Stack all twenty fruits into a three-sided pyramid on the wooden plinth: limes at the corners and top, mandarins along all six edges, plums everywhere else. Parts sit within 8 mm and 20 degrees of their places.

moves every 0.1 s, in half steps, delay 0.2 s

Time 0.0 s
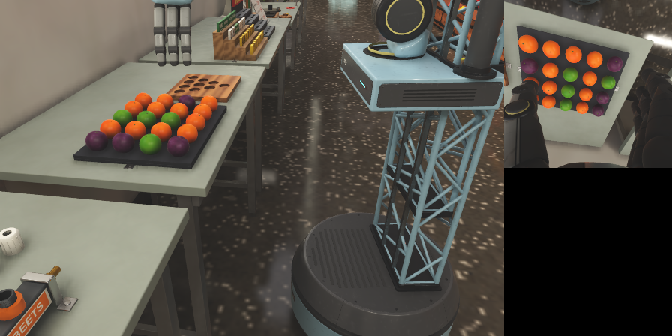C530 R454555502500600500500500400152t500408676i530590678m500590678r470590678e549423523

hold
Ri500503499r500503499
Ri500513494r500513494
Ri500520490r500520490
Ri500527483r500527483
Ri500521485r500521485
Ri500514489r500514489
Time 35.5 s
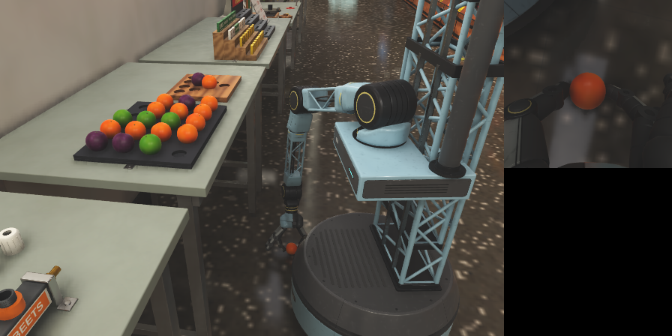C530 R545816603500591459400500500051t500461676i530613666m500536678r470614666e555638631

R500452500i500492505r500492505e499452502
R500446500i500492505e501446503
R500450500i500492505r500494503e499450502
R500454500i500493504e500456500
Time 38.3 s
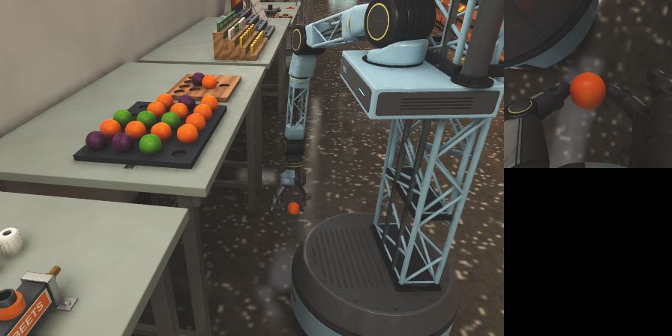C530 R545756603500591459400500500051t500461676i530597676m500536678r470595676e555579631

Re502494501
hold
R500498500
hold
hold
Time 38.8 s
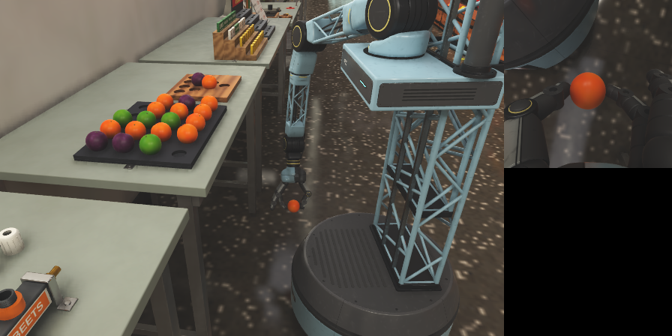C530 R545754603500591459400500500051t500461676i530597676m500536678r470595676e555575630

R502480501
R505460503
R508434506
R511414506
R512390507
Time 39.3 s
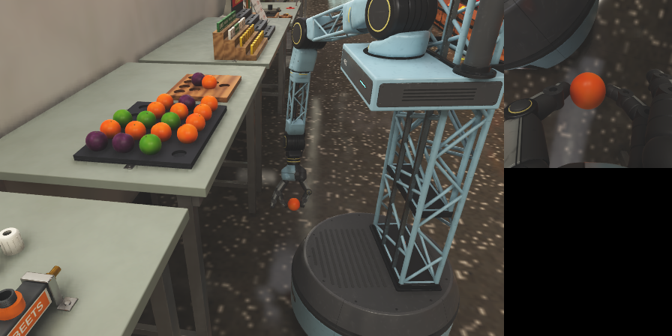C530 R545749604500591460400500500051t500461676i530597676m500536678r470595676e556568633

R515374506e505378521
R516368508e506372514
R516368508
R516366508
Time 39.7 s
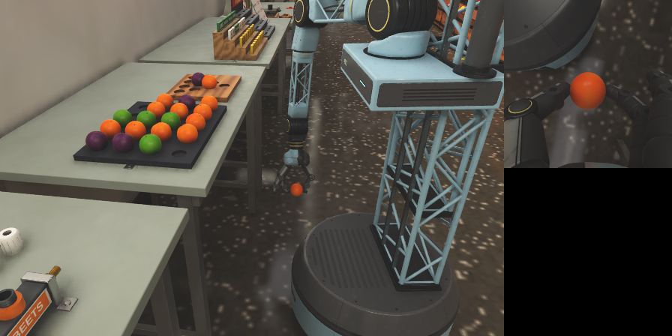C530 R548726605500592460400500500051t500461676i530597676m500536678r470595676e558544637

R517368507
R517368507
R516368508498502499500
R515370510500506500500e519370472
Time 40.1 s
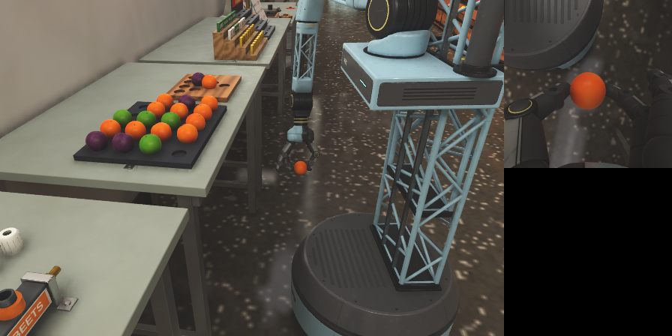C530 R551702606500592460400500500051t500461676i530597676m500536678r470595676e561523637

R514372507503508499500e521372464
R512376507503510499500e522374458
R510376507505510498500e522378450
R510378507505510498500e525380443
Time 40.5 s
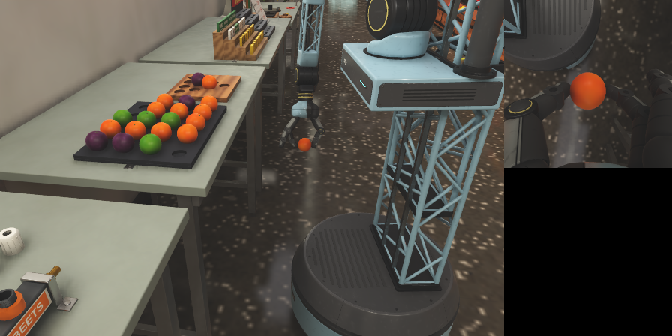C530 R554675608498592462400500504051t500461676i530597676m500536678r470595676e566496632

R507378508505512498500e521382434
R504380509505512498500e518388428
R500384509505512498500e514392422
R496384507505512498500e512398413
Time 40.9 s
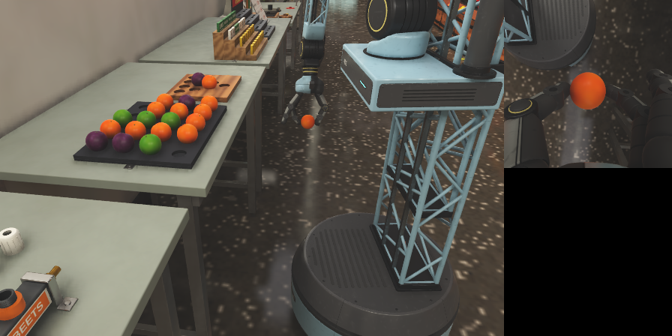C530 R556650610496594467401500512051t500461676i530597676m500536678r470595676e571470621

R493382510505514498500e508402404
R485380512505514498500
R473380513508514498500
R460378515508514498500
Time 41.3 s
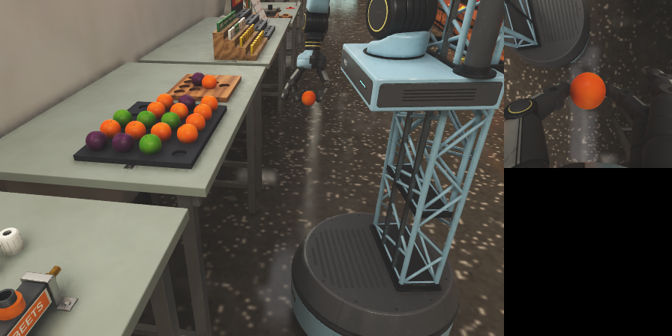C530 R555623612494596473403500522051t500461676i530597676m500536678r470595676e574443597

R442384515508516498500
R424398519506516497500
R400420522507516495500
R384442522509516496500
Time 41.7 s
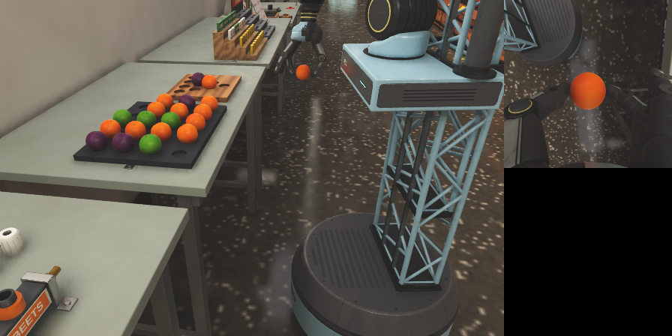C530 R546598615492598480406499533051t500461676i530597676m500536678r470595676e573429575

R373466521509516496500
R372486520508516498500
R370504519508516498500
R368514518508516498500
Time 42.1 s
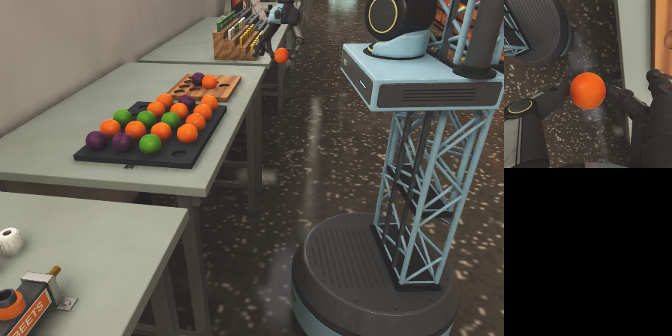C530 R522588620494599486410501544051t500461676i530597676m500536678r470595676e562429568

R369522517508514498500
R369530517508514498500
R373536517508512498500
R376536516508512498500
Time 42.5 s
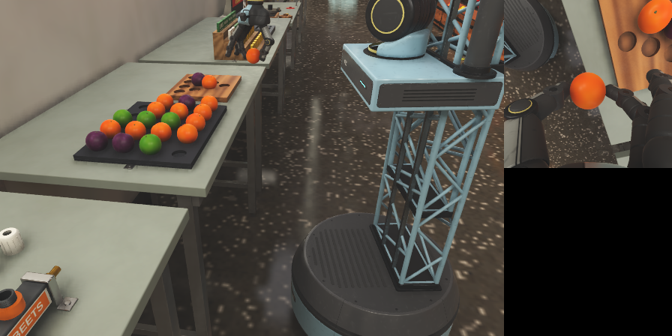C530 R495591624496600492415501553051t500461676i530597676m500536678r470595676e544437570

R389536514506512497500
R404532510506510497500
R429526510505508498500
R452516506505508498500
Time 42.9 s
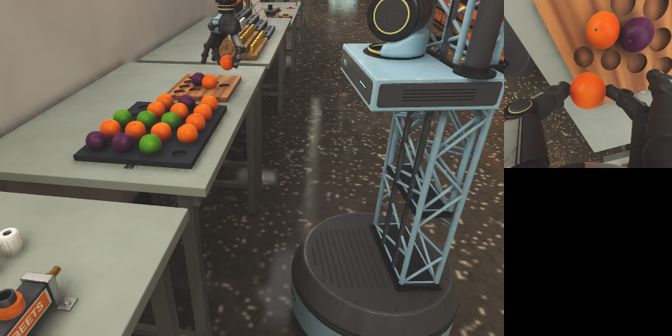C530 R471598627499600496421501561051t500461676i530597676m500536678r470595676e527449570

R478508504
hold
hold
hold
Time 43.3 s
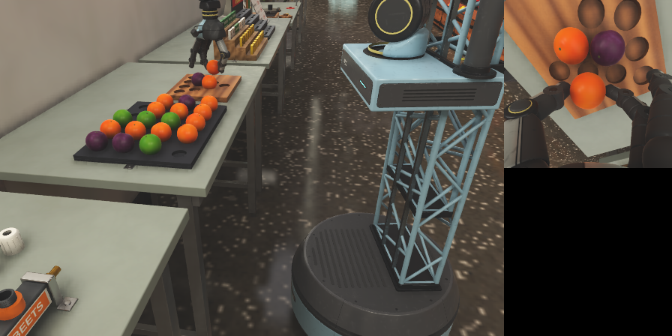C530 R462601628501600499423501564051t500461676i530597676m500536678r470595676e521453569

R499516497
R497534496502500501500
R498544495
R497542494t500506499m500491498
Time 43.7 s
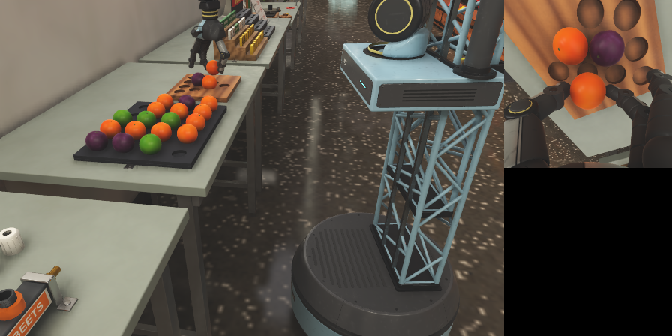C530 R462603628500600499423500564051t500461676i530597676m500536678r470595676e520454569

R498530495t500502500m500497500
R499518497t500499500m500501500
R500506500
Rt500499500m500501500
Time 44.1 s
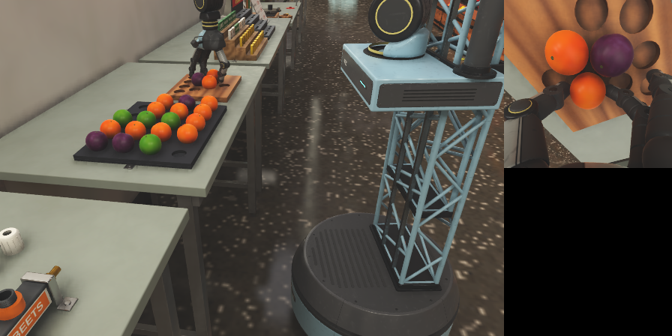C530 R462611627500600500423500564053t500461676i530597676m500537678r470595676e517457571

Rt500499500
Rt500497500m500503500
Rt500493500i500509495m500507500r500510495
R500488500t500493500i500516490r500519490
